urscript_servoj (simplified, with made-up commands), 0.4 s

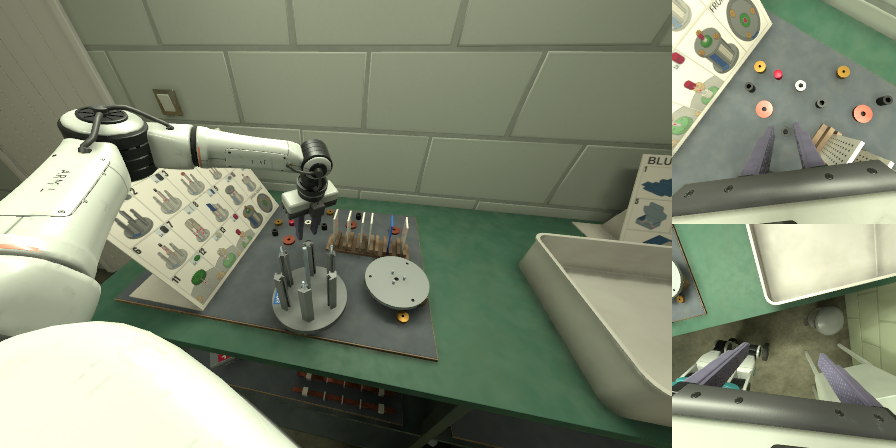R joints -12 130 27 103 -49 91 -153, 384 -348 289, 0 0 -100, 0 -100 0, 128. L joints 107 53 -117 95 -98 81 -74, 520 385 69, 13 28 -95, 90 -43 0, 36. Torso joints 367. Head 32 38. Camera 143 46 489, 67 42 -62, 53 -85 0
right: servoj([-0.2037, 2.2760, 0.4678, 1.7957, -0.8578, 1.5806, -2.6691])
right: rq_move(0)
left: servoj([1.8696, 0.9246, -2.0373, 1.6542, -1.7172, 1.4177, -1.2875])
left: rq_move(184)
set_torso([0.367])
set_head([0.5622, 0.6628])

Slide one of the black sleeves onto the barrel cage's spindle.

right: servoj([-0.2047, 2.2765, 0.4680, 1.7950, -0.8576, 1.5805, -2.6694])
left: servoj([1.8571, 0.9225, -2.0392, 1.6548, -1.7261, 1.4040, -1.2806])
